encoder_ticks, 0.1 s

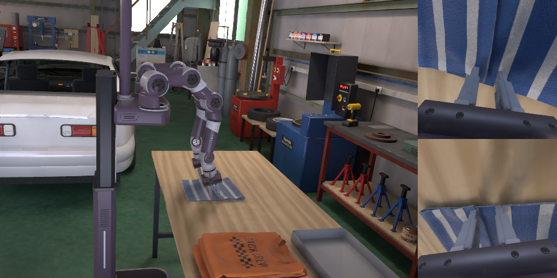R joints -13 80 38 69 0 -24 -77, 395 -114 850, 28 6 -96, -96 2 -28, 29. L joints -10 82 34 73 0 -25 100, 395 129 851, 27 -5 -96, -96 0 -27, 29. Torso joints 995. Base. Camera -103 -1874 1654, 24 93 -27, 97 -22 7
1904,2963,2484,2832,2050,1772,1171,29,1933,2981,2438,2875,2046,1763,3185,29,995,0,0,2048

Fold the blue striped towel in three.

1900,2961,2490,2839,2054,1770,1171,29,1929,2978,2444,2883,2050,1758,3186,30,995,0,0,2048
